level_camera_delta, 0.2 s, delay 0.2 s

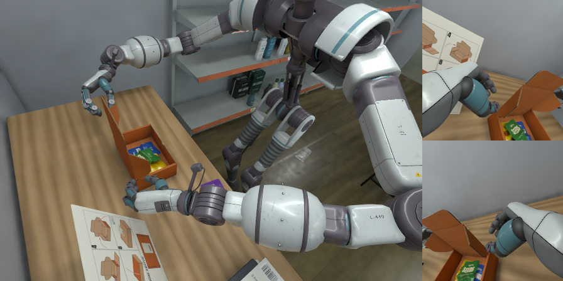R -339 617 688, 50 50 -71, -83 2 -56, 25, tips 21 36 153, 30 81 155, 6 81 155. L -129 617 367, -46 50 73, 83 -3 55, 25, tips 21 -35 153, 30 -81 155, 6 -81 154. Base. Camera 1562, 10 73 68, 99 -14 0

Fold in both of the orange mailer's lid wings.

R501499501500500500501t501499500 L501499501500500500499t500500500i500500500 B500500500
